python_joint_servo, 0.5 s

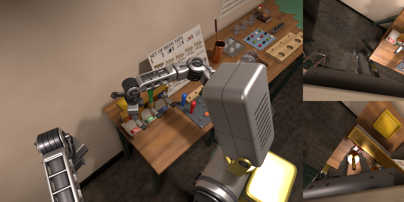R joints 94 13 -91 73 -86 91 -158, 506 -29 188, 0 0 -100, 62 -79 0, 32. L joints 135 49 -121 84 -63 99 -151, 460 315 353, 0 0 -100, 0 -100 0, 26. Torso joints 472. Base. Camera 119 333 1052, 35 -45 -82, -81 -59 -3
right.servo_j([1.649, 0.222, -1.595, 1.266, -1.495, 1.586, -2.761])
right.gripper.move(0.032)
left.servo_j([2.364, 0.859, -2.107, 1.463, -1.096, 1.723, -2.638])
left.gripper.move(0.026)
torso.move(0.472)
base.move(0.000, 0.000, 0.000)

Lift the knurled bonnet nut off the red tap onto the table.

right.servo_j([1.653, 0.218, -1.591, 1.264, -1.500, 1.592, -2.928])
right.gripper.move(0.022)
left.servo_j([2.363, 0.858, -2.108, 1.462, -1.096, 1.723, -2.638])
